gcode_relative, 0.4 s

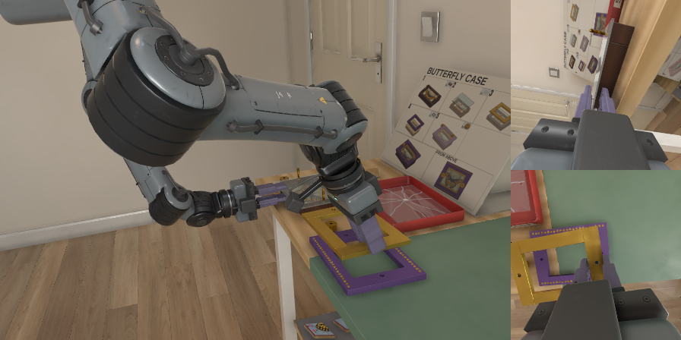R 424 -280 80, 36 1 -93, 3 -100 0, 27. L 382 90 33, 100 2 1, 1 0 -100, 18. Base. Camera 90 -893 474, 21 91 -35, 96 -26 -9

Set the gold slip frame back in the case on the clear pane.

T1 G91 G1 X6.5 Y71.7 Z26.5 A0.0 B0.0 C0.0 S0.4
T2 G91 G1 X-28.2 Y-1.0 Z-0.3
